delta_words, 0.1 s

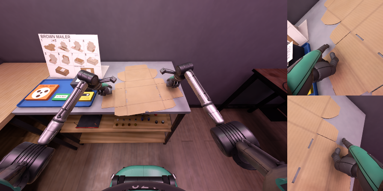R 189 481 467, -3 97 -24, 7 24 97, 0, tips 38 83 86, 28 148 91, 6 36 72, -9 33 67, -19 33 63. L -234 478 395, 2 97 -23, 9 -23 -97, 0, tips 38 -83 86, 26 -143 97, 5 -36 72, -9 -33 67, -19 -34 62. Base. Head 0 41. Camera 1284, 0 75 66, 100 0 0

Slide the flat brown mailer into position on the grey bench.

R right 0 tipaway 0t501500500i501502496m500499500r500500501l501501500 L down 5 near 1 tipnear 1t500500500i500503503m500501501r500500500l501500500 B500500500
